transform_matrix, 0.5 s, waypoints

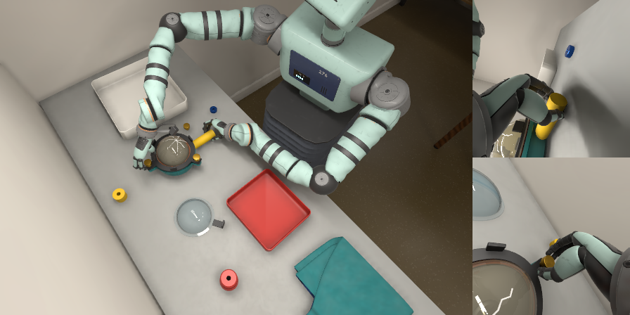R 656 -255 89, -1 1 -100, 99 15 0, 28, tips 15 19 104, 18 59 106, 3 60 105. L 405 -215 20, 36 -38 -85, 16 92 -35, 25, tips 12 -19 104, 18 -56 105, 5 -57 105. Base. Camera 810 274 979, -36 -32 -88, -67 74 1
right matrix: -0.149 0.989 -0.005 0.656 0.989 0.149 0.010 -0.255 0.011 -0.004 -1.000 0.089; gripper: 0.028; thumb: 0.015 0.019 0.104; index: 0.018 0.059 0.106; middle: 0.003 0.060 0.105
left matrix: -0.918 0.163 0.362 0.405 0.013 0.924 -0.383 -0.215 -0.396 -0.347 -0.850 0.020; gripper: 0.025; thumb: 0.012 -0.019 0.104; index: 0.018 -0.056 0.105; middle: 0.005 -0.057 0.105
base: 0.000 0.000 0.000

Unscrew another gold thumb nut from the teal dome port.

right matrix: 0.747 0.665 0.001 0.659 0.665 -0.747 0.008 -0.255 0.006 -0.005 -1.000 0.089; gripper: 0.032; thumb: 0.014 0.017 0.104; index: 0.017 0.062 0.106; middle: 0.003 0.062 0.105
left matrix: -0.915 0.165 0.368 0.405 0.010 0.921 -0.389 -0.214 -0.403 -0.353 -0.844 0.021; gripper: 0.010; thumb: 0.019 -0.071 0.068; index: 0.016 -0.019 0.082; middle: 0.004 -0.036 0.095
